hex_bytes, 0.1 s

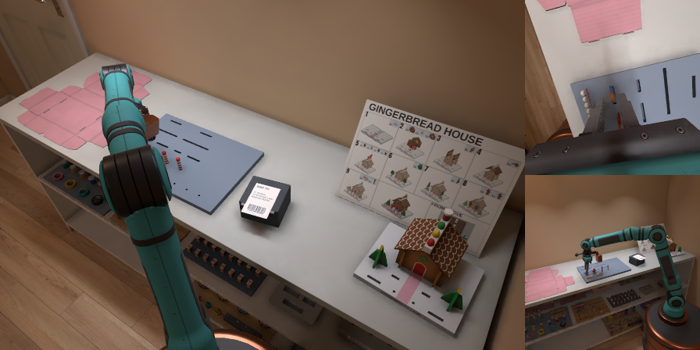R -484 875 1058, -11 99 7, 54 0 84, 25. Camera 959, -3 72 69, 100 5 0

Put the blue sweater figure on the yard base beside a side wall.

7F57FF84A800800800C51
